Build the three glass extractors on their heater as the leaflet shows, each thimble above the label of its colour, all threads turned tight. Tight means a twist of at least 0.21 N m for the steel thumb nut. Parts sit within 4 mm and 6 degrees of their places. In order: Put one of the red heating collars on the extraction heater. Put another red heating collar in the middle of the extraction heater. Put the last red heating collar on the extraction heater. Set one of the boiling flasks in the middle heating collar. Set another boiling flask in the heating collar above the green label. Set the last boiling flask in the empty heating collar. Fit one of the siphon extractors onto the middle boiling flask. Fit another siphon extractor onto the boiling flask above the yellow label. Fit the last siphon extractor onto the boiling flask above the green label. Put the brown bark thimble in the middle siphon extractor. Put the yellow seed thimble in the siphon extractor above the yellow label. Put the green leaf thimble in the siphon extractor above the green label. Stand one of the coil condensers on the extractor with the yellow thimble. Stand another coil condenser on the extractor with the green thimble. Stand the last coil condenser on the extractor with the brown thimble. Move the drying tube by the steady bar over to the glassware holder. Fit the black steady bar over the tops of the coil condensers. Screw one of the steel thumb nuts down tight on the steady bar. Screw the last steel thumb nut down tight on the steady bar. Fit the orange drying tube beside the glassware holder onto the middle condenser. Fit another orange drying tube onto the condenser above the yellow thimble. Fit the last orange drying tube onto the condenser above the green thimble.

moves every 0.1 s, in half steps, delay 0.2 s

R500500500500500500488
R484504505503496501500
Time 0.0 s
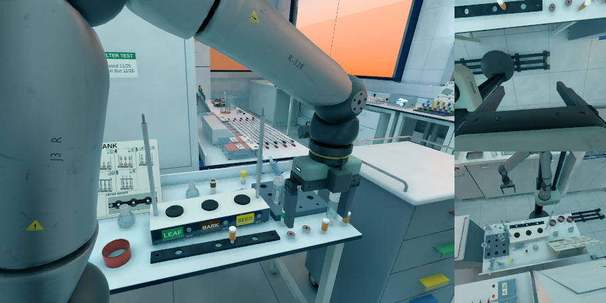C521 R546572342500600500596500527110e470481306

R457510513505490501500
R428514523508484502500
R404518530509478504500
R388520534510474506500
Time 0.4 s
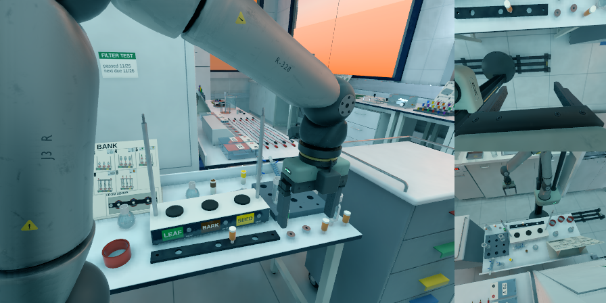C521 R540574344499600503595500532098e467480305

R384520535510474506500
R383520533511474507500
R382518531511472507500
R381514529510470506500
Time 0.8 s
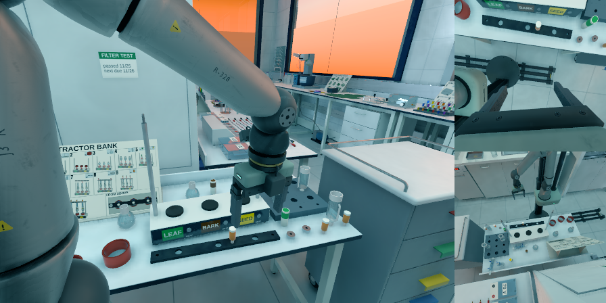C521 R516578351494599510587500550098e453479302

R380512528508470507500
R382510527508472509500e452506477
R381508525508470509500e458506478
R378506524507470508500e466506473
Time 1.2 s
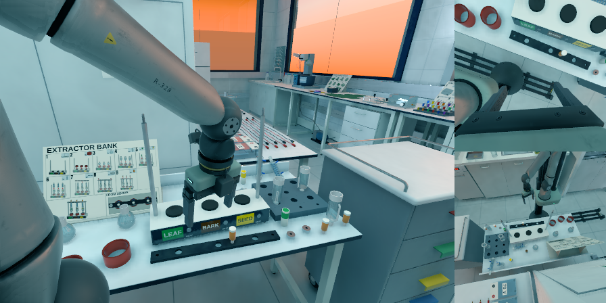C521 R489581358487598515573499568098e441479296

R378506524505470509500e475506473
R380506523506470510500e484506477
R380506523506470510500e493504481
R378510520503470510500e503500489
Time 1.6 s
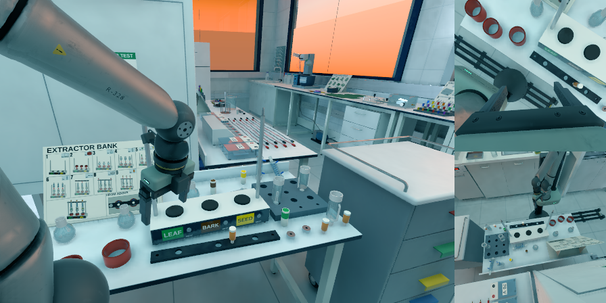C521 R462583363478596515556500583098e432480290

R379514519502470508500e512498500
R380522516502472508500e520494511
R381528513502476508500
R383536510503478505500
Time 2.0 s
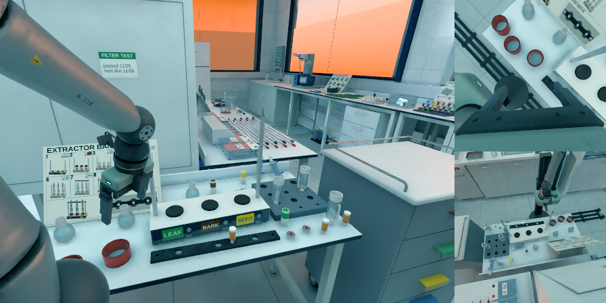C521 R436586367470595511536500593098e432481287

R387542508502478503500
R389550504500480504500
R392556500500482504500
R397560497501484502500
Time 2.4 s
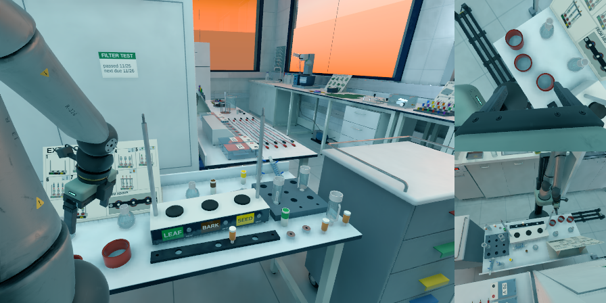C521 R410595368466594507519500598098e440479296

R400562495500486500500
R402564494500488500500e503538637
R406566494500490500500e471544623
R414560494501490502500e444542592
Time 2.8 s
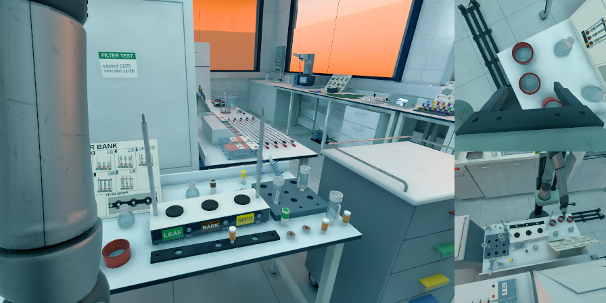C521 R388609367465594502507501600098e450482323

R427552494502490499500e435534560
R446540494502494499500e443528537
R465526499500496500500e462518522
R481514499e478510510
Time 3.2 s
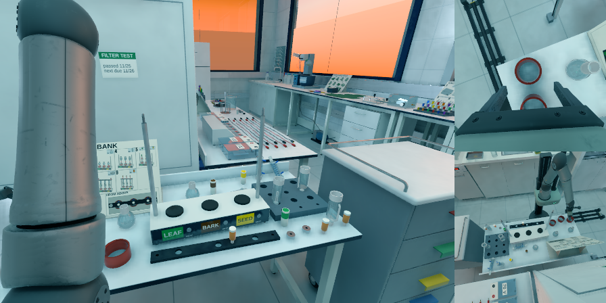C521 R371621365466594500500500600098e440491344

Re493504504
hold
hold
hold
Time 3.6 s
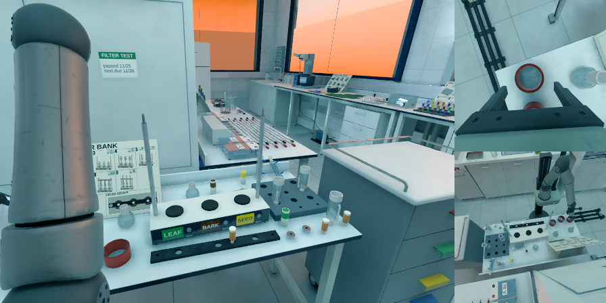C521 R367624365466594499498500600098e434493347

hold
R490528499
R479556496
R475564496
R480556498
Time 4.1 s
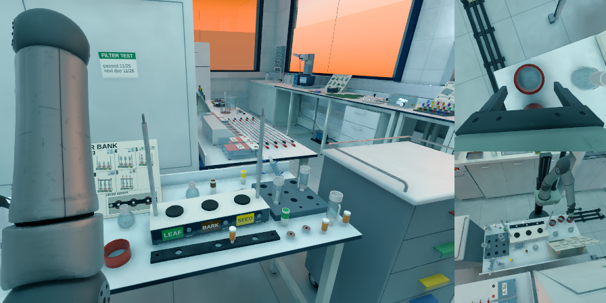C521 R366628365466594499498500600098e433495348

R486542499
R489528502
R496514500
hold
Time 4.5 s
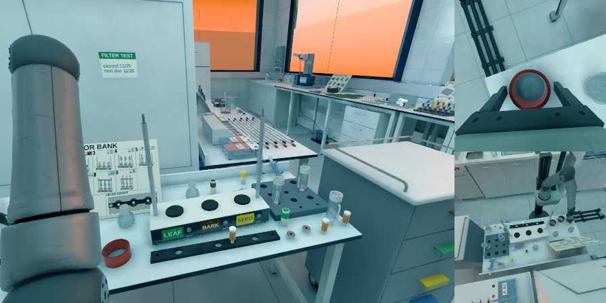C521 R362639364466594499498500600098e422503355

hold
hold
R500500500500500500460
R500500500500500500460
R500500500500500500460
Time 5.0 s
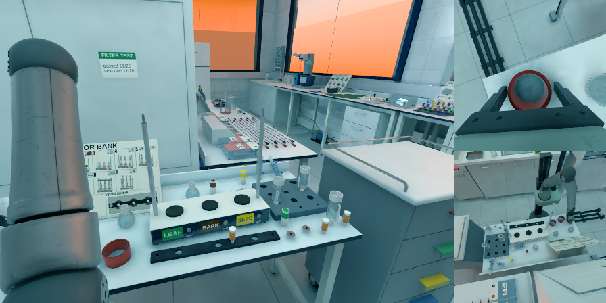C521 R362640365466594499498500600098e421504356

R500500500500500500460
R500496500500500500490
R500480500500500500490
R500460500500500500490
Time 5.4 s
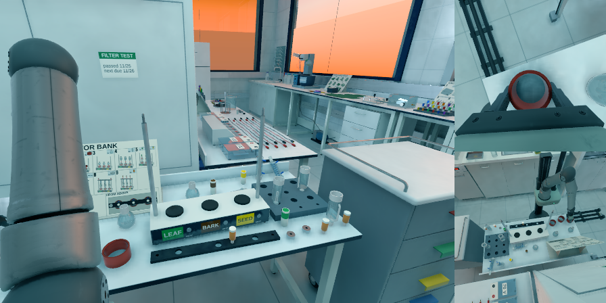C521 R362640365466594499498500600076e421504356

R502448499
R505438501
R525426507500502500500
R548422511500504500500
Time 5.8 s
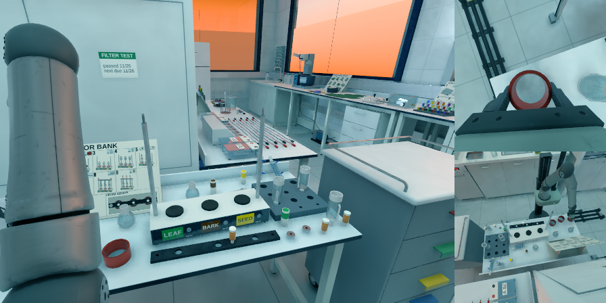C521 R362631364466594499499500600076e425499352

R573434518500504500500
R590454524500506500500
R603470531498508501500
R611478533498510501500
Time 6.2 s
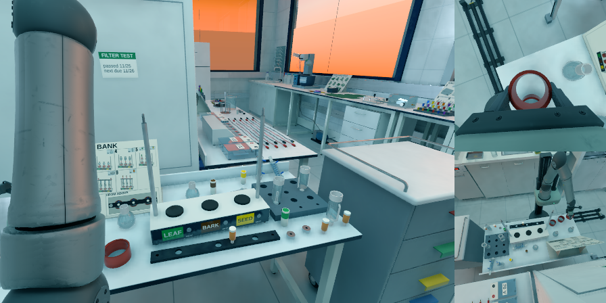C521 R374616368466594501502499600076e440490342

R615484535500510500500
R617490534500510500500
R615494535500510500500
R615494535499510498500
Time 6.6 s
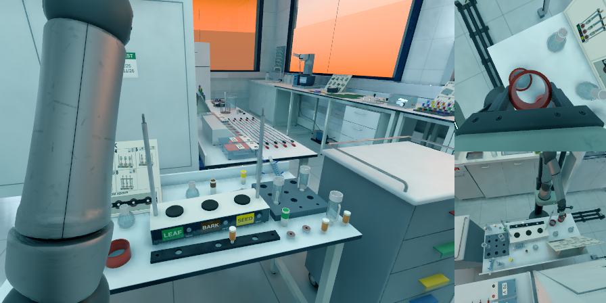C521 R399611375466594503508500600076e458486334

R616494533499510498500
R617496534500512500500
R616496537500512500500
R614496541501512497500
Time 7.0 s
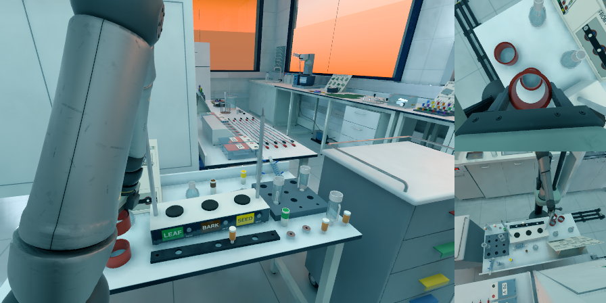C521 R425610382466594505516500599076e471486328

R610496547501516497500
R603498554500520500500
R583502560500522500500
R557504567500524500500
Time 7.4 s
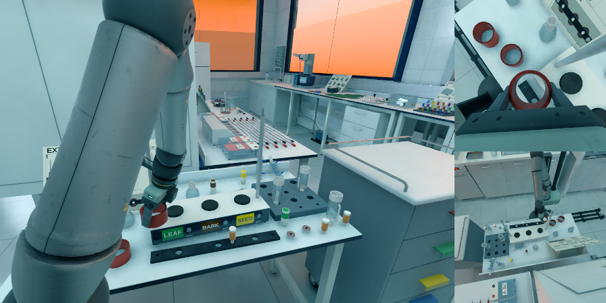C521 R449609392467594509527500596076e480488325

R520508574502528499500
R490512575501532497500
R475520570501530497500
R474526559500526500500
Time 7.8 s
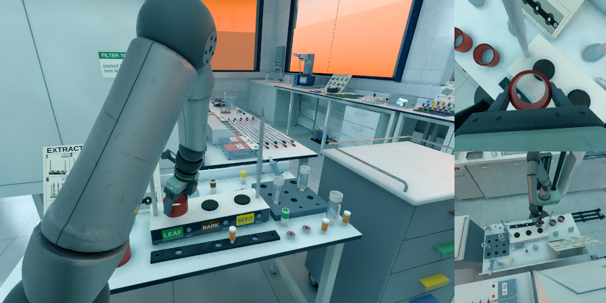C521 R459611407469594515546500589076e486493332

R483526538501516502500
R489520518502508499500
R496510505
R497504499500500500500
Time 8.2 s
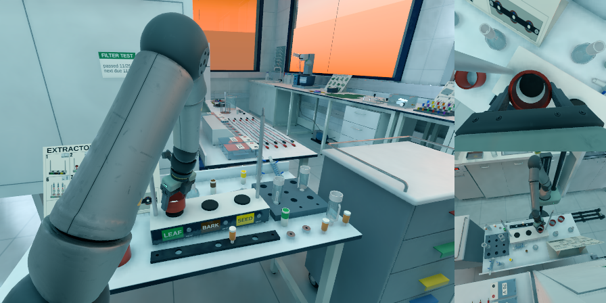C521 R455616418472594520559500581076e483497343

hold
hold
hold
R498500501
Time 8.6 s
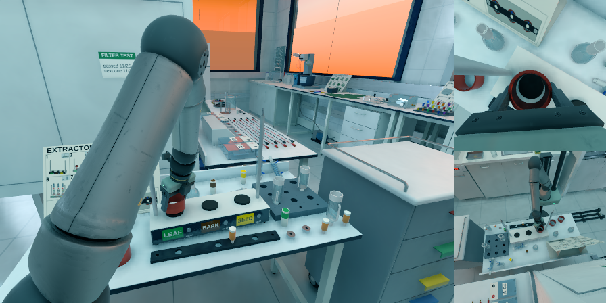C521 R454617418473594520560500580076e482497344

R499502503
R499506503
R499506503
R498506501
R500508500
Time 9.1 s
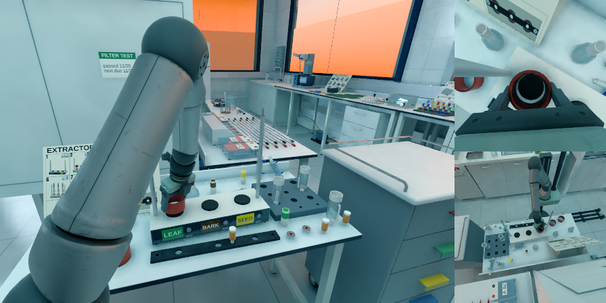C521 R454618418473594520560500580076e482498345

R500510500
R500510500
R500508500
R500508500
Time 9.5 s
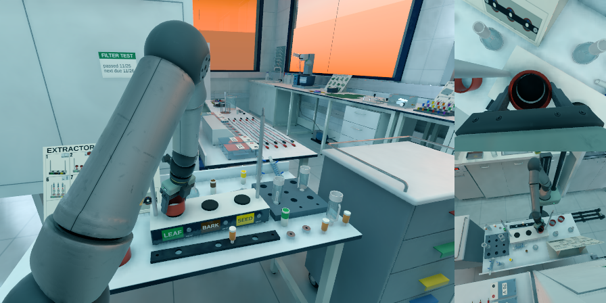C521 R454620419473594520560500580076e483499346

R500510500
R500510500
R500506500
hold
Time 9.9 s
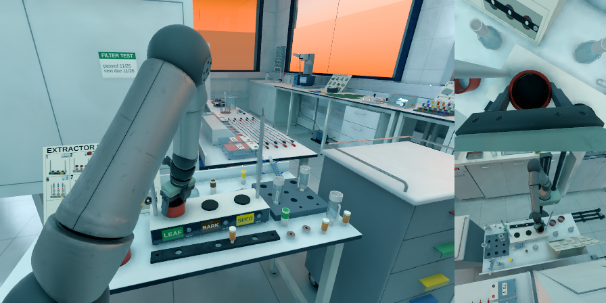C521 R454622419473594520560500580076e483500348

hold
R500500500
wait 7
R500500500500500500522
hold
hold
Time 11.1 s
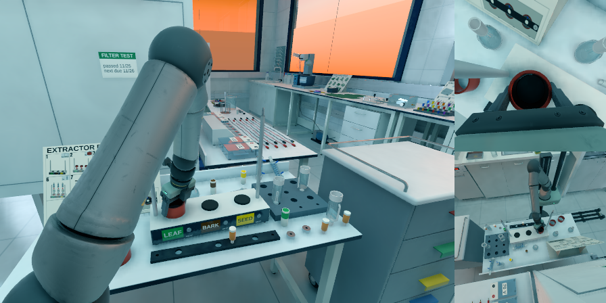C521 R454623419473594520560500580076e483500348

hold
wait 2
R506478494
R514452488500504500500
R518432478499512498500
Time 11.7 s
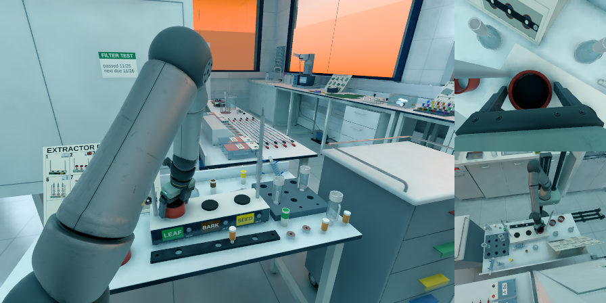C521 R455621418473594520560500580098e483499346

R512428472496520498500
R500444468495526496500
R484466463492530493500
R461486449491528492500
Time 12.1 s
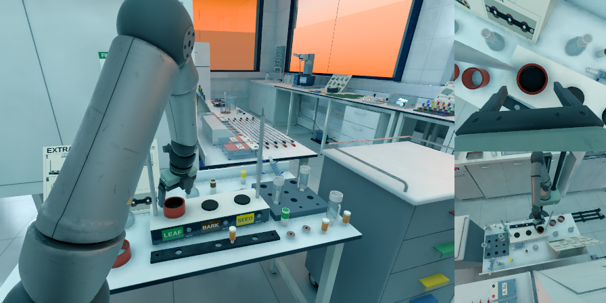C521 R457608414477595522569500573098e478491336

R441498430491522492500
R431506420489516493500
R425512418489510493500
R423516418489506493500
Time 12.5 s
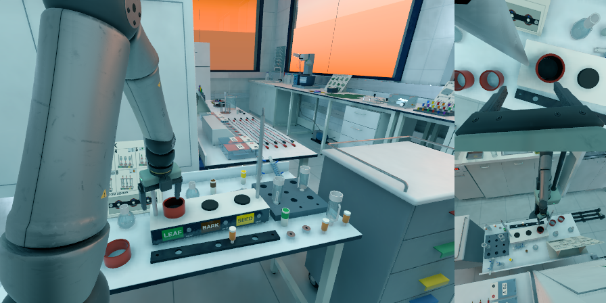C521 R447605401486597519581500558098e464484327

R419518420489502493500
R414522427489498493500
R411526434490496494500
R407532443490492494500
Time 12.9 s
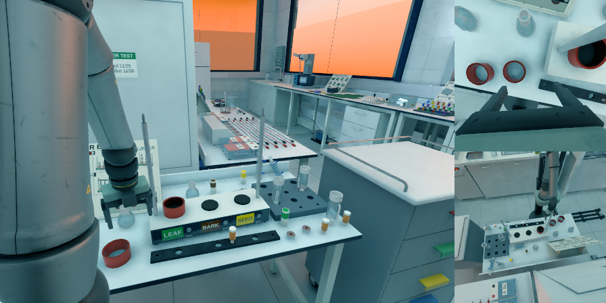C521 R430609383493599512583499555098e453481321

R405534451490488494500
R404536461491484496500
R407536471494482497500
R419534480494482497500
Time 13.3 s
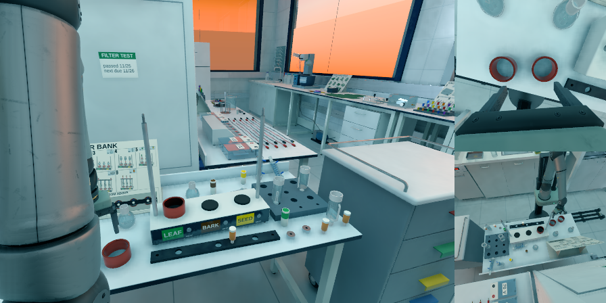C521 R409616370497600504579499561098e446483326

R437526488496486498500
R459518493499490498500
R476510495500494500500
R487504498498498501500
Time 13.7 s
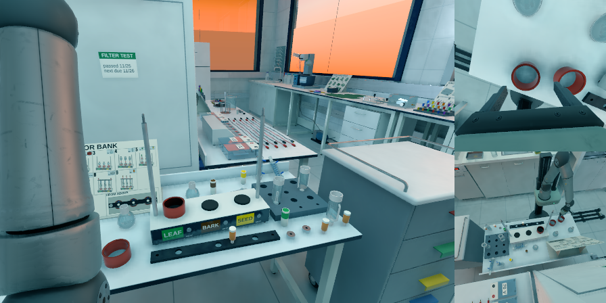C521 R392623366500600501571499571098e435489339

hold
hold
hold
hold
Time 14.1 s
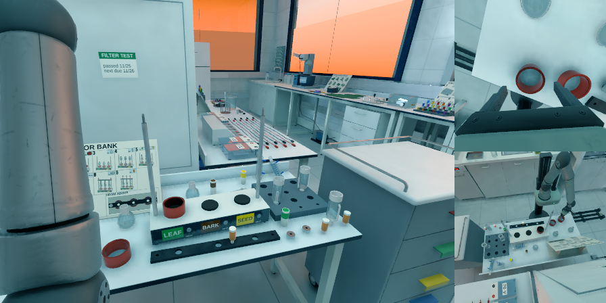C521 R390623366500600500570500571098e434490340

R502530499
R502560499e472530544
R500568500500498500500
R502560499
R502546499
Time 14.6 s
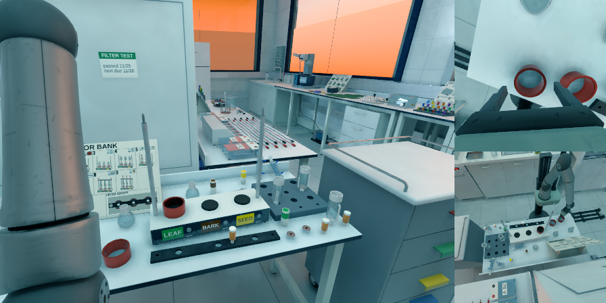C521 R391630366500600500570500571098e431493345

R500530500
R500514500
hold
hold
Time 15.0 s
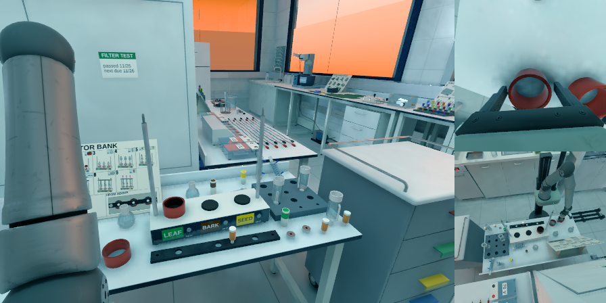C521 R391641366500600500569500572098e424499351

R500500500500500500460
R500500500500500500460
R500500500500500500460
R500500500500500500490
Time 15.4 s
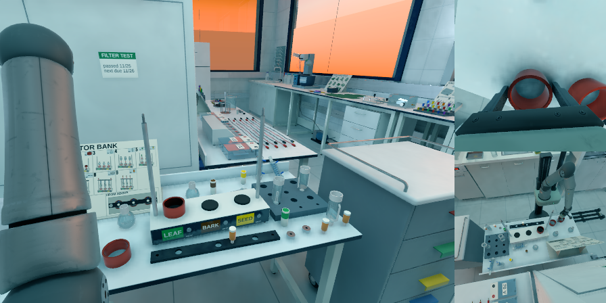C521 R391641366500600500569500572077e423499351

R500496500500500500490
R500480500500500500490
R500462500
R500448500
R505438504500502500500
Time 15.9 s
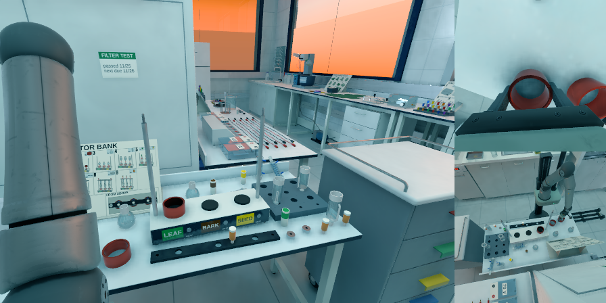C521 R391639366500600500569500572077e425498350

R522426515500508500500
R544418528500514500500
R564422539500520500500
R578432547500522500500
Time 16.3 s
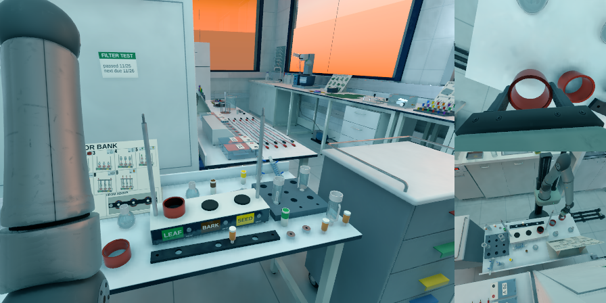C521 R393626367500600500571500570077e435491342

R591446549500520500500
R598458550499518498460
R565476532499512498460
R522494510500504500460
